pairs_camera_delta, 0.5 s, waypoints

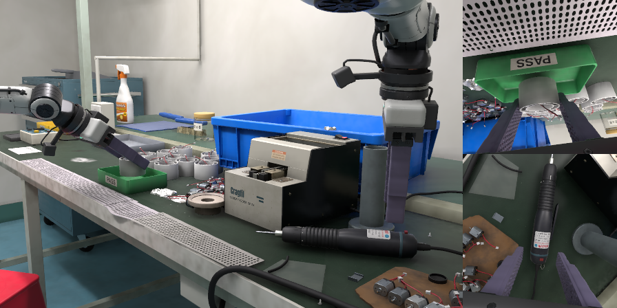R 245 76 696, 3 95 32, 27 -32 91, 59. L -236 17 1139, 61 50 62, -65 -14 75, 61. Camera 292, 0 -98 -19

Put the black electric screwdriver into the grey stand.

R: position x=+0 y=+0 z=+0 rotation rx=+0.0 ry=+0.1 rz=+0.0 | L: position x=-1 y=+21 z=+5 rotation rx=+0.1 ry=+0.0 rz=+0.1 grip=-10
